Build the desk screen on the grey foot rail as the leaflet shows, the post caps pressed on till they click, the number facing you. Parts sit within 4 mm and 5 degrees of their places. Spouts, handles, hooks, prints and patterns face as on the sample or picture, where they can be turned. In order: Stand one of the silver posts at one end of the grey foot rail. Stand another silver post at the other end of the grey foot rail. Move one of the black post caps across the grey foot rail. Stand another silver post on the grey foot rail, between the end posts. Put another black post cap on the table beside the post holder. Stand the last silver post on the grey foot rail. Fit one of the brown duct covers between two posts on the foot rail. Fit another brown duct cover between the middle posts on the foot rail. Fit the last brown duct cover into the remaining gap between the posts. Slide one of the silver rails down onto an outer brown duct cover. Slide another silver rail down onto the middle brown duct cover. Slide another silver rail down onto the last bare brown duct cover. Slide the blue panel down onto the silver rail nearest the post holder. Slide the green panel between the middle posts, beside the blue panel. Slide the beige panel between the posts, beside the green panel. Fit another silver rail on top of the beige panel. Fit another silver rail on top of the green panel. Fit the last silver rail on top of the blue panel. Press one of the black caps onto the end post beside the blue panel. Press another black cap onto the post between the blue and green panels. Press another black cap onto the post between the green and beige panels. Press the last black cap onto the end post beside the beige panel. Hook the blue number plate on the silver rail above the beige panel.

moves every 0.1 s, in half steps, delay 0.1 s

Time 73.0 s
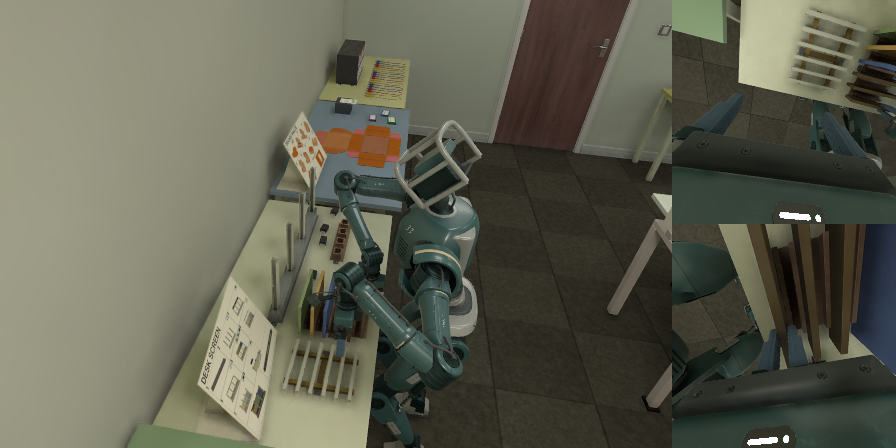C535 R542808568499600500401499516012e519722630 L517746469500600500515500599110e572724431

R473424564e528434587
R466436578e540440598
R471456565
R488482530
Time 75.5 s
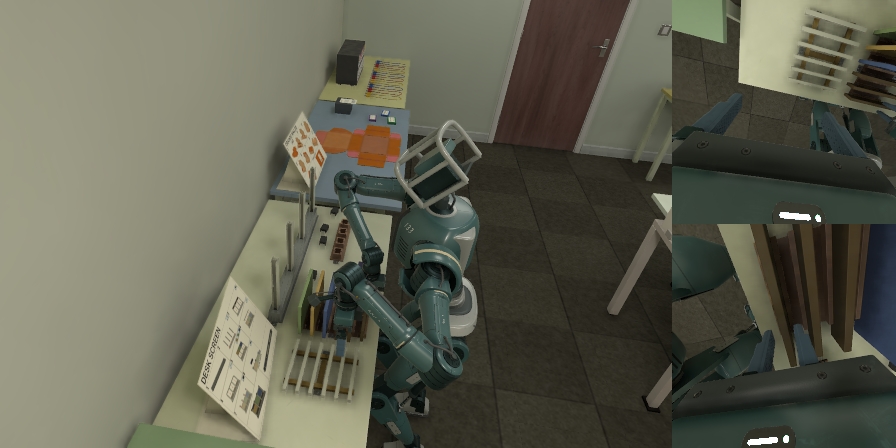C535 R543814570499600500401499516028e519723631 L517746469500600500515500599110e572724430

R500528500
R500514500
hold
hold
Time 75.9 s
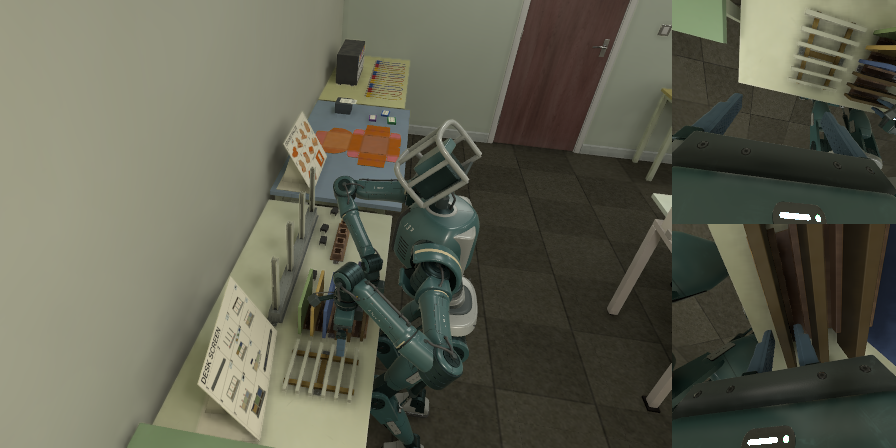C535 R543820570499600500401499516028e519727630 L517746469500600500515500599110e572724430

hold
R498500501500500500472
hold
R500500500
hold
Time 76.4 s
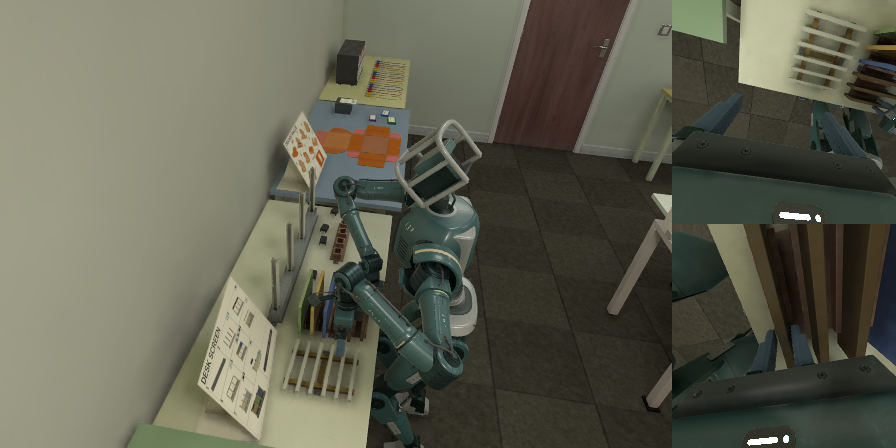C535 R543820570499600500401499516016e519727630 L517746469500600500515500599110e572724430

hold
hold
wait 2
R500478500
R500452500
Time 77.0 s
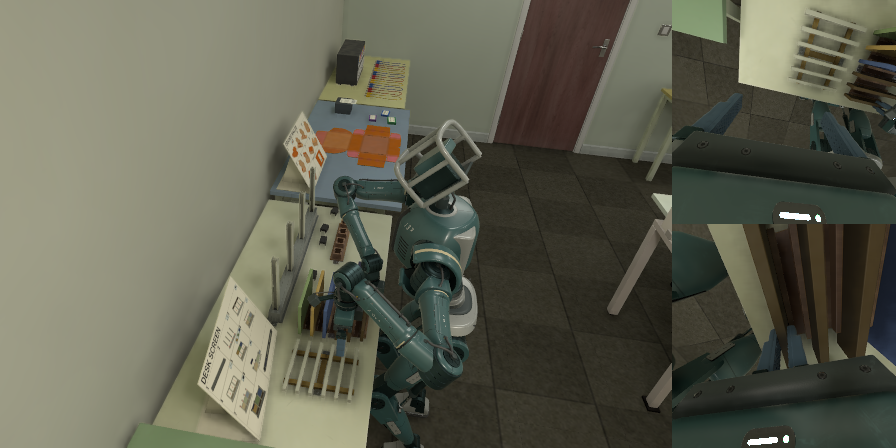C535 R543820570499600500401499516011e519727630 L517746469500600500515500599110e572724430

R495430509
R490416520
R480416543
R474424561
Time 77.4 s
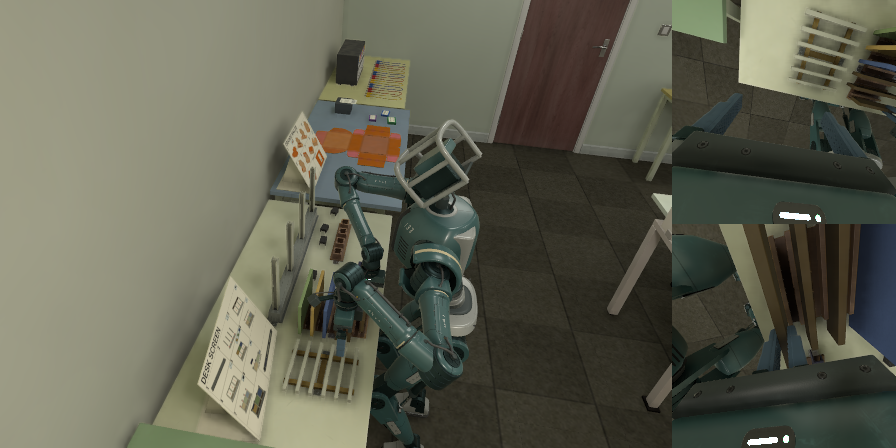C535 R542806572499600500401499516011e519717635 L517746469500600500515500599110e572724430

R467434575e544440599
R463442581e555450602
R461450587e564462598
R460454589
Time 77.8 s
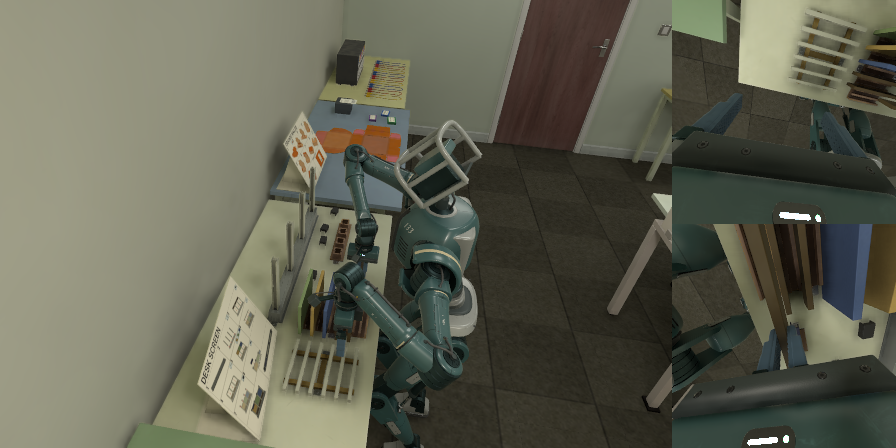C535 R535791588499600499401499516011e529705656 L517746469500600500515500599110e572724430

R460460589
R459462590
R459462590
R458462593
